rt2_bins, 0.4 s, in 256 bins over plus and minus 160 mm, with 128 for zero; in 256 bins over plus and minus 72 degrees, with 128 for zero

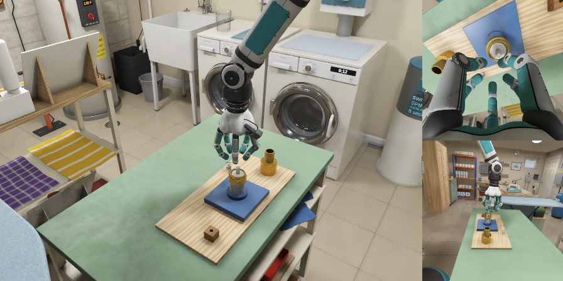R 597 20 160, 0 0 -100, 100 6 0, 42, tips 0 -29 146, 27 -9 146, 17 23 147, -17 23 147, -27 -9 146. Base. Camera 267 775 730, 41 -74 -54, -88 -47 -2

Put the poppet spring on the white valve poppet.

0 165 79 100 128 127 148 183 128 128 128 128 128 128 128 128 128 128 128 128 128 128 128 128 128 128
